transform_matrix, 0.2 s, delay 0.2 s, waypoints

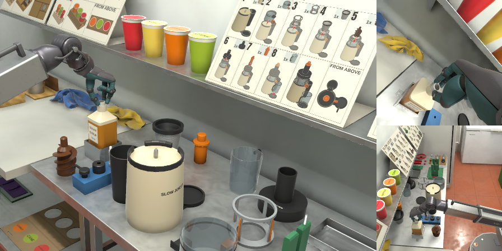R 808 -103 199, 3 -5 -100, 98 -18 4, 16, tips 15 32 121, 24 63 123, 6 62 122, -8 29 64, -17 31 57. Base. Camera -112 -1040 711, 77 49 -41, 56 -83 6
matrix: 0.181 0.983 0.031 0.808 0.983 -0.180 -0.045 -0.103 -0.039 0.039 -0.998 0.199; gripper: 0.016; thumb: 0.015 0.032 0.121; index: 0.024 0.063 0.123; middle: 0.006 0.062 0.122; ring: -0.008 0.029 0.064; little: -0.017 0.031 0.057
base: 0.000 0.000 0.000

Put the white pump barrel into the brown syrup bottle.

matrix: 0.181 0.983 0.031 0.806 0.983 -0.180 -0.045 -0.106 -0.039 0.039 -0.998 0.218; gripper: 0.020; thumb: 0.015 0.030 0.122; index: 0.024 0.064 0.123; middle: 0.006 0.064 0.122; ring: -0.008 0.028 0.064; little: -0.016 0.031 0.057
